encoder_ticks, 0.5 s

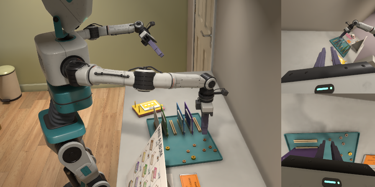R joints 96 51 -117 55 -73 74 -152, 547 -488 882, -1 0 -100, -47 -88 0, 24. L joints 81 34 -78 54 -41 67 -32, 636 94 1050, 12 -88 -46, -67 -41 61, 22. Torso joints 381. Base. Camera -197 -1456 1761, 35 80 -49, 90 -43 -6
3139,2629,714,2669,1216,2894,324,24,2967,2437,1164,2661,1584,2812,1682,22,381,0,0,2048

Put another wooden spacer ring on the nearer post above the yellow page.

3105,2632,716,2657,1214,2860,318,24,2967,2437,1164,2660,1584,2812,1681,22,381,0,0,2048
